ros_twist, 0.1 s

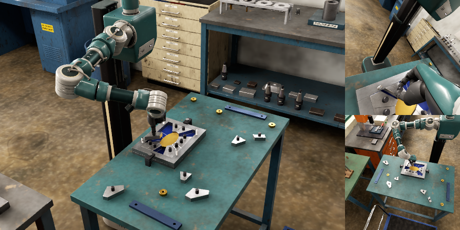R 322 -297 73, 0 0 -100, -56 83 0, 2, tips 16 34 125, 17 57 126, 6 45 63, -10 43 56, -22 42 51. Base. Camera 1051 -1426 993, -42 74 -53, 88 48 -3

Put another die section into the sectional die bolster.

twist: {linear: {x: 0.001, y: 0.002, z: -0.020}, angular: {x: 0.13, y: 0.01, z: 0.09}}
gripper: {position: 0.000}
thumb: {thumb_x: 0.000, thumb_y: 0.000, thumb_z: 0.000}
index: {index_x: 0.000, index_y: 0.000, index_z: 0.000}
middle: {middle_x: 0.000, middle_y: 0.000, middle_z: 0.000}
ring: {ring_x: 0.000, ring_y: 0.000, ring_z: 0.000}
little: {little_x: 0.000, little_y: 0.000, little_z: 0.000}
cmd_vel: {linear: {x: 0.000, y: 0.000}, angular: {z: 0.00}}
